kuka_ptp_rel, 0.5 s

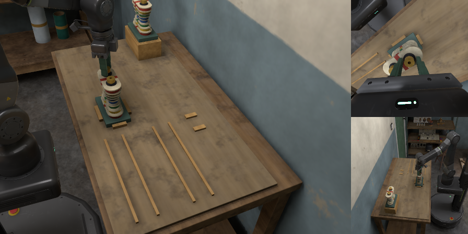R joints -30 11 100 0 68 57, 398 121 181, 0 0 -100, 45 90 0, 37. Torso joints 372. Camera 250 -843 823, 29 69 -67, 93 -36 4

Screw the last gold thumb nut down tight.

PTP_REL {A1 0.06, A2 0.08, A3 -0.12, A4 0.17, A5 0.11, A6 -56.29}
